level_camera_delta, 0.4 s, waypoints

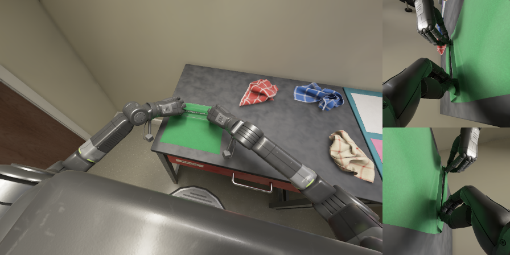R 110 536 386, 14 71 69, -89 -22 41, 1, tips 16 40 124, 21 56 126, 4 55 126, -13 49 122, -28 51 110. L -60 534 426, 18 71 68, -97 23 2, 0, tips 14 -52 120, 22 -58 127, 4 -49 122, -13 -50 122, -28 -52 110. Base. Head 14 58. Camera 1409, 0 85 52, 100 0 0

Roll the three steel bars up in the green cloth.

R500503499501500500529t499485501i500513500m500514500r501518499l501519500 L499504499501500500534t501532505i499488499m500481503r500481500l500482500 B500500500
